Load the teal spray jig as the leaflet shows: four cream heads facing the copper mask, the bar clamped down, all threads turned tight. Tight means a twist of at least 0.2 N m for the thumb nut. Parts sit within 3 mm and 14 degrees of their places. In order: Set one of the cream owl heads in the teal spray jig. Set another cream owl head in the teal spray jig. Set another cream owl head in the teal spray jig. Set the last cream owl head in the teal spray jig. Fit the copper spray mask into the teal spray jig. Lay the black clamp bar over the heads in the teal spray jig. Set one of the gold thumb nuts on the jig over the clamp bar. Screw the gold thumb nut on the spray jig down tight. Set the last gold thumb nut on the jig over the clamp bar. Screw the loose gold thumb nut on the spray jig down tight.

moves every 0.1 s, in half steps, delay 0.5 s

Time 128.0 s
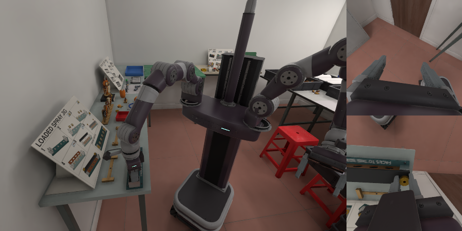C530 R467648366501600501532500405026e496548412 L630619339448567447439514578094e643515387

R501498502500536500500
R501498502500536500500
R501498502500542500500
R501498502500568500500
R501498502500594500500
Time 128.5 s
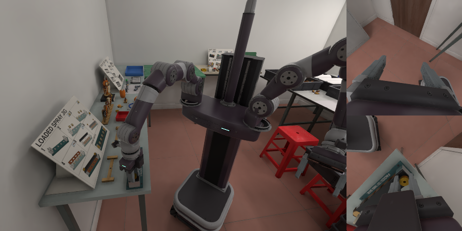C530 R467648366500600501459501409026e496548412 L630619339448567447439514578094e643515387

R501498502500606500500
R501498502500610500500
R501498502500610500500
R501498502500610500500
R501498502500610500500
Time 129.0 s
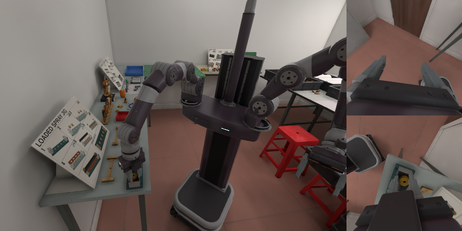C530 R467648366500600501420501440026e496548412 L630619339448567447439514578094e643515387

R501500502500608500500
R501500502500608500500
R501500502500606500500
R501500502500580500500
R501500502500552500500
